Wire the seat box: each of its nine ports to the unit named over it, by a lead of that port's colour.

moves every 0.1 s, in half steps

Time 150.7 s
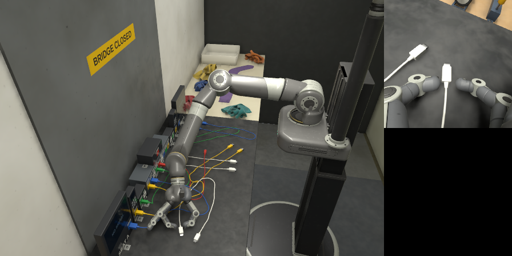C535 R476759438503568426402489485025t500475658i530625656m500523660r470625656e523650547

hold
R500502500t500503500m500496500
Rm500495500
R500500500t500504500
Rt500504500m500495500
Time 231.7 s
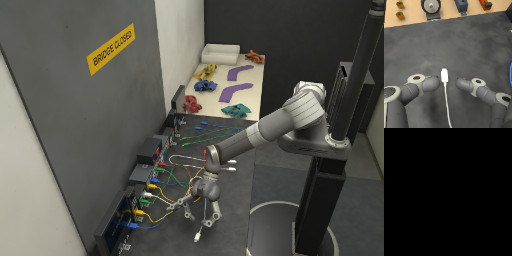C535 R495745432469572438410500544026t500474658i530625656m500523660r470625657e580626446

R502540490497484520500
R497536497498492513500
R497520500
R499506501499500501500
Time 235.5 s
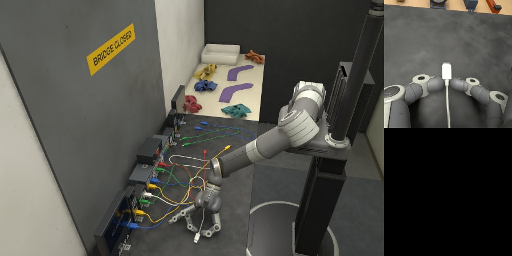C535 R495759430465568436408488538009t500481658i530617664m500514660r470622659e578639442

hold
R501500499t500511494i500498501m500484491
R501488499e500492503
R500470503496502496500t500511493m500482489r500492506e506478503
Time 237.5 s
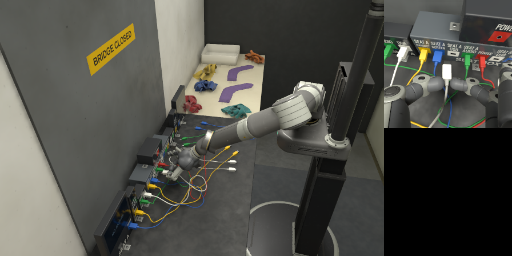C535 R463740501430571511515500599009t500481659i530605672m500514661r470597675e573628449

R473552518511520506500e507606463
R484538507504508504500e506576478
R493522501503502503500t500517488i500500499m500474482r500498501
Rt500517490i500498501m500475484
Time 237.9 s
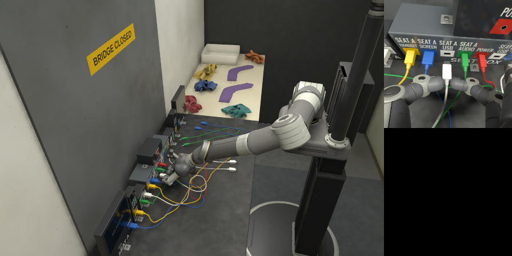C535 R458749504429568521525496597009t500482659i530607671m500514661r470595676e573644444

Rt500513492i500494503m500480488r500495502
Rt500510494i500492505m500484491
Ri500494503r500498501
Ri500496502r500501500
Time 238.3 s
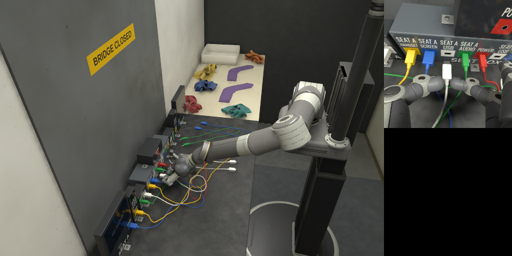C535 R459748504429568521525496597009t500481659i530599675m500513661r470593677e574645444

hold
Ri500509494r500508497
Ri500516490r500516491
Ri500516490r500516491
Ri500515489r500516490
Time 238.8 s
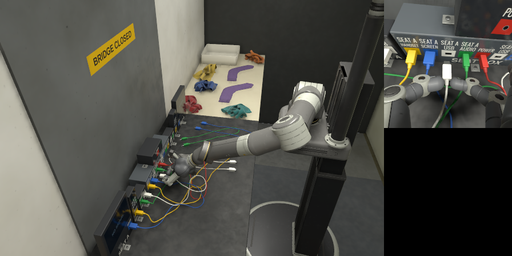C535 R458748504429567521525496597009t500481659i530614666m500513661r470604671e574645444

Ri500514488r500516490
Ri500511491r500515489
Rr500515488
Rr500507494
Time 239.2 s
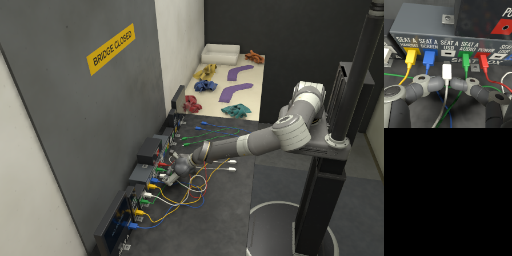C535 R458749504429568521525496597009t500481659i530627655m500513661r470618663e574645444

hold
hold
R490500504499504499500
R481502507499508499500e481490512
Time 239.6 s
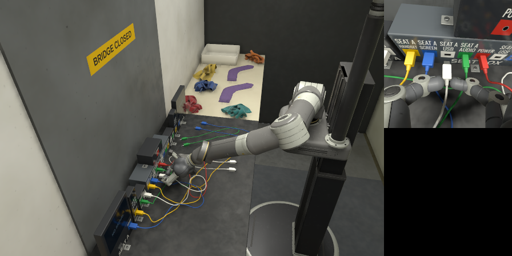C535 R457749504430568522527496596009t500481659i530626655m500513661r470620661e572644444

R481502507e486502508
R484500504e489508505
R491498503e494504503
R494500503e494504503
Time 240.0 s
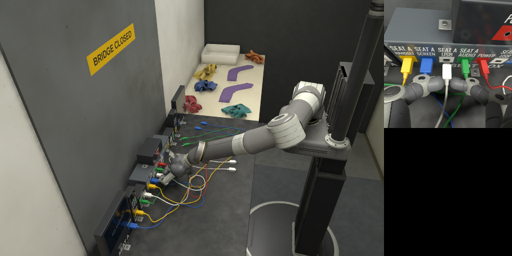C535 R454749505431568523528496596009t500481659i530626655m500513661r470621661e570644446

R497500500e500498500
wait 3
R499500501
hold
R499500501
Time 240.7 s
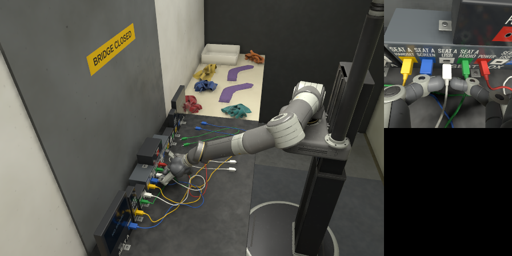C535 R454749505430568523528496596009t500481659i530626655m500513661r470621661e570644446

R496498501
R494498503
R494500503
R494500503
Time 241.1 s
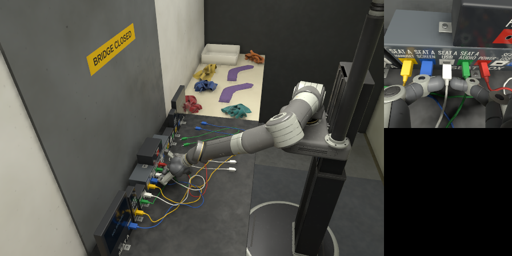C535 R453749506430568523528496596009t500481659i530626655m500514661r470621660e569644447

R493502504
hold
hold
hold
R493500504r500505495
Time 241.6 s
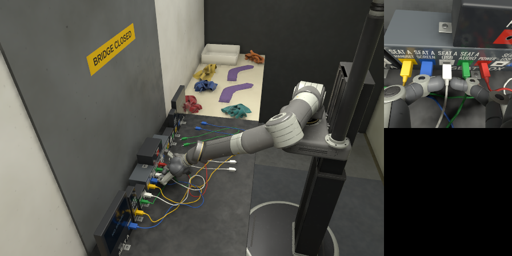C535 R453749506430568523528496596009t500481659i530626655m500514661r470621660e569644447

R491502505
R490502507
R487502507r500505495
R486504508
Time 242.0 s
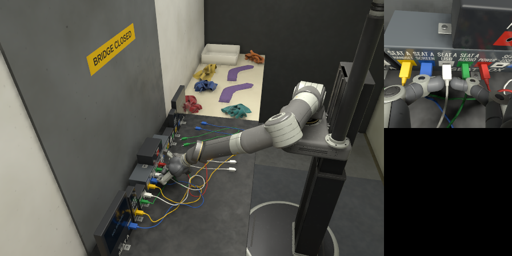C535 R452749506430568523528496596009t500481658i530626655m500514661r470622660e568644447

R484504509
R486504508
hold
hold
R486504508
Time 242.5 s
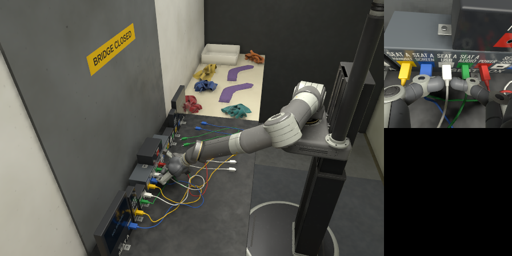C535 R452749506430568522527496596009t500481658i530626655m500514661r470622659e567645447

R483504508
R481504509
R479504509
hold
hold
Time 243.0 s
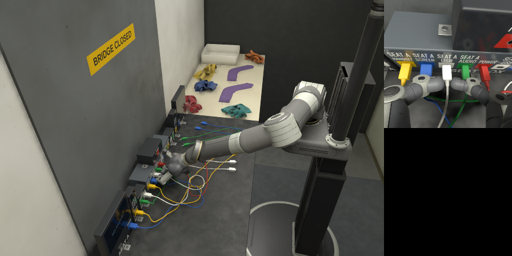C535 R451749506430568522527496596010t500482658i530626655m500514661r470622659e567645448

R490504507t500494500i500498501m500509499r500503497
R501504504t500492500m500510499r500504496
R508504503t500492500m500512499r500505495
R513502499t500493501m500507500
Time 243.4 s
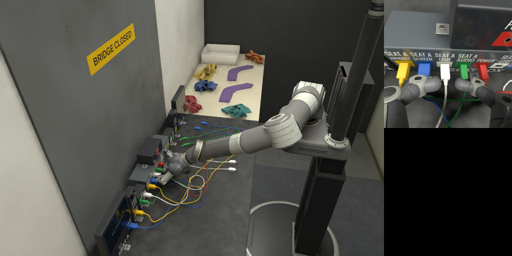C535 R452749507430568523528497596022t500476657i530624657m500522659r470622660e568645447

R511498497t500496501m500503501r500506493
R509492497t500500501r500507492
R509482497t500502501m500498501r500507492
R513474499500500497500r500507491
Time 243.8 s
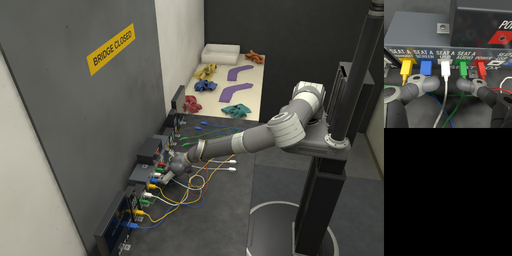C535 R454747506431568523528496596027t500474658i530624657m500524660r470623659e570643446

R528472506497496491500t500502500r500507491
R546472520496490484500r500507490
R562474546494484476500m500499500r500509489
R573478571494478470500r500510487
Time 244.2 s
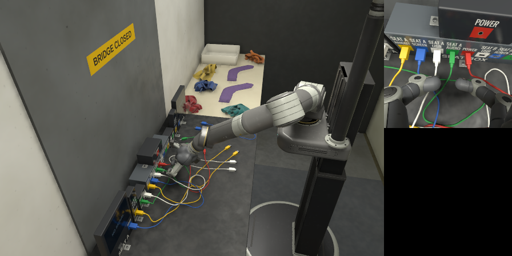C535 R465741512438578514518497598024t500476658i530624657m500522660r470623658e568627452

R573486591494474473500r500511486
R569492602494476479500r500513484
R564498605495478486500r500513483e437464585
R558504605495476491500r500511485e433482586
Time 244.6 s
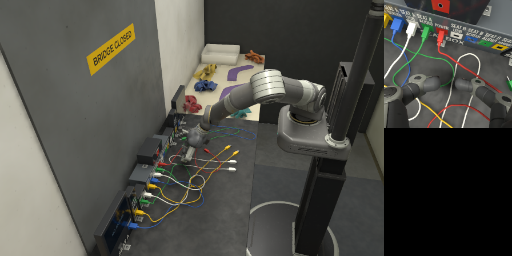C535 R480740533448585500499499600023t500476658i530624657m500522660r470630651e556615469

R552510605494476497500r500508488
R548512606497478503500r500507489
R544514604500480508500r500507489
R538516601501482513500r500507489
